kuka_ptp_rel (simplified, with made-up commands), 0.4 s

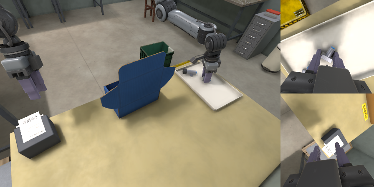R joints 65 29 -57 68 -78 -34 22, 658 -207 177, 33 8 -94, 94 2 34, 44. L joints 21 19 21 67 -23 -87 73, 521 535 21, 4 17 -98, 97 -24 0, 36. Torso joints 487. Base. Camera 1028 57 555, -63 14 -76, 17 98 4

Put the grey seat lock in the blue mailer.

L: PTP_REL {A1 -2.29, A2 -6.80, A3 3.41, A4 14.37, A5 -5.14, A6 -9.76, A7 -5.47}
L: GRIP(0.5)
